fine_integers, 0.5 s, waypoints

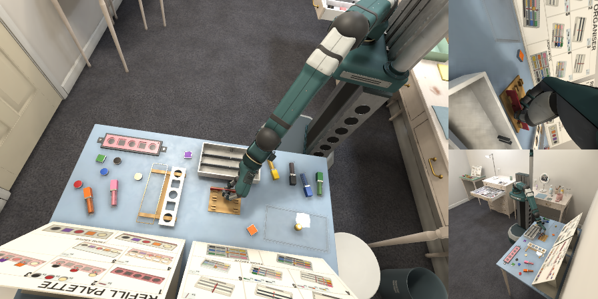R 413 682 824, 53 9 -84, -16 99 0, 0, tips 15 39 124, 20 53 125, 4 52 125. Base. Camera 428 948 1599, 4 -48 -88, -97 -24 9
41263,68194,82416,-2115,25646,579,0,1507,3933,12427,2046,5281,12476,420,5206,12549,0,0,0

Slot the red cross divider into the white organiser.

41253,68202,87283,-2119,25655,607,0,1599,5221,11953,2006,4662,12227,458,4624,12250,-3,0,0
